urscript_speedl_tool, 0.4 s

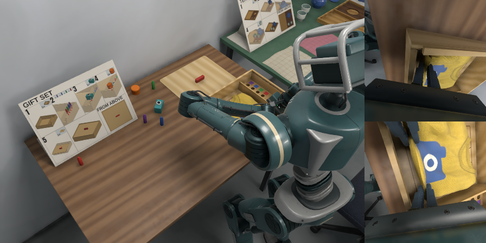R 399 1127 986, -38 91 15, -60 -37 71, 8. L 317 1124 909, -6 91 40, -60 -35 72, 10. Base. Camera 1172, 0 76 64, 100 -1 0

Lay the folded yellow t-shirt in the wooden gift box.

speedl(in_tool([-0.002, 0.016, -0.001, 0.00, 0.00, 0.01]), a=5) # right
rq_move(195) # right
speedl(in_tool([-0.001, 0.015, 0.001, -0.01, -0.01, 0.00]), a=5) # left
rq_move(194) # left
set_base([0.000, 0.000, 0.000])
